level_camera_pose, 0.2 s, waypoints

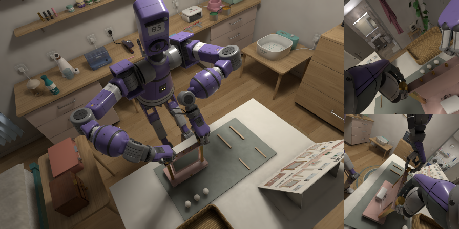R -157 840 449, -1 100 0, 90 1 43, 18, tips 14 30 124, 24 63 125, 6 64 124, -10 41 59. L 9 840 542, 1 100 0, -53 0 85, 19, tips 16 -30 124, 23 -65 125, 6 -63 124, -10 -40 60. Base. Camera 1087, -12 75 65, 99 15 0
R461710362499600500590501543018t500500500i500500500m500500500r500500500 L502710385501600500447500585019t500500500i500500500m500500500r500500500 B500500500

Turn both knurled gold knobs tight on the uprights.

R461710362500600499595500468004t505527490i497486496m500487495r500501498 L502710386501600500521499598004t502471488i498515495m500514494r500499497
